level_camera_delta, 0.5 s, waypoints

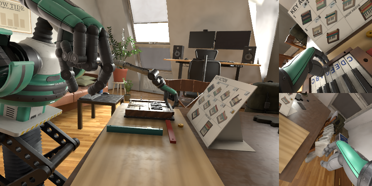R -86 50 290, 2 100 0, 99 -1 -15, 21, tips 15 29 125, 24 65 126, 7 65 126, -10 40 66, -21 39 60. L 207 292 1082, 7 100 0, -100 7 5, 10, tips 15 -36 124, 24 -61 126, 6 -61 125, -10 -43 56, -22 -42 51. Base. Camera 352, 1 20 98, 100 -5 0

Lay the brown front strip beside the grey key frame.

R501500501500500500501t500500500i500500500r500500499l499500500 L499507501501500501508t500507501i500499500m499499499r500500500l500500500 B500500500
